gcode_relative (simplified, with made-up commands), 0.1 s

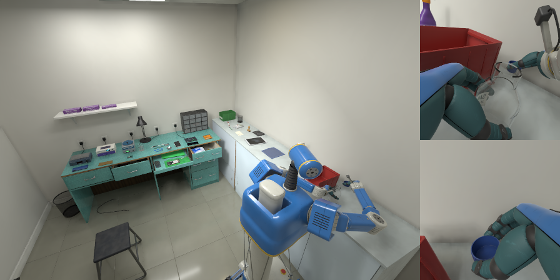R 781 -32 962, 26 72 -64, 94 -33 0, 40, tips 15 19 124, 21 73 126, 4 75 125. L 571 -54 962, 62 -54 -57, -66 -75 -1, 61, tips 15 -9 125, 21 -85 125, 4 -85 125. Base. Camera -756 -513 2043, 42 78 -47, 87 -49 -4

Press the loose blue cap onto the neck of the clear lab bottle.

T1 G91 G1 X-6.6 Y-11.9 Z7.2 A-2.4 B0.5 C0.2 S25.2
T2 G91 G1 X0.0 Y0.0 Z0.0 A0.0 B0.0 C0.0 S45.8
